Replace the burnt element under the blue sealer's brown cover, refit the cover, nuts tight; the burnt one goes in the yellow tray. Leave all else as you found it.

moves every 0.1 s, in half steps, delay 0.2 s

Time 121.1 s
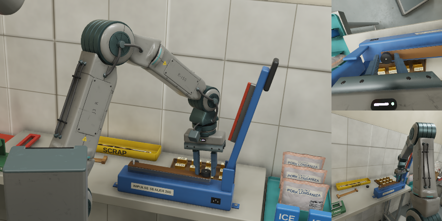C522 R540672555510599497405510528036e473567513

R500500500488382504500
R502500500488382504500
R500500500488382502500e515498481
R500500500488382502500
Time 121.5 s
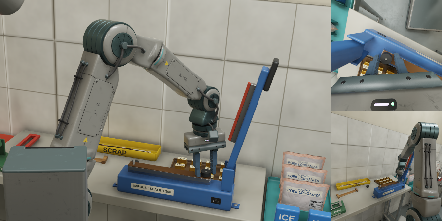C522 R540672555510599497412508453036e475567511

R500498500488382504500
R500500500486382504500
R500500500486380504500
R500500500486380504500
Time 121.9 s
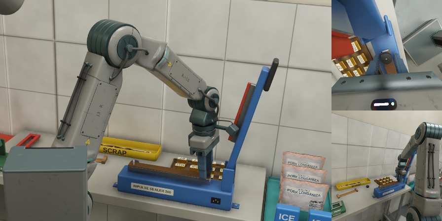C522 R540672555510599498474500403036e477567508

R500500500488382504500
R500500500488382504500
R500500500488382504500
R500500500488382504500e516502483
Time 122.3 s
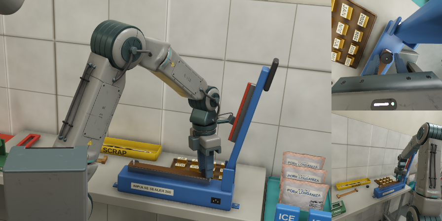C522 R540672555510599497553492416036e480567505

R500500500488382502500
R500500498488382502500
R500500500488386502500
R500500500488404504500
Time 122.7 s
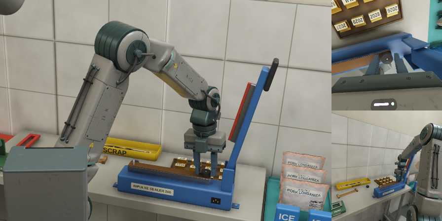C522 R540672555510599498598489482036e482567502

R500500500492428503464
R498500502496460501500
R500500500
R500500500500498500500
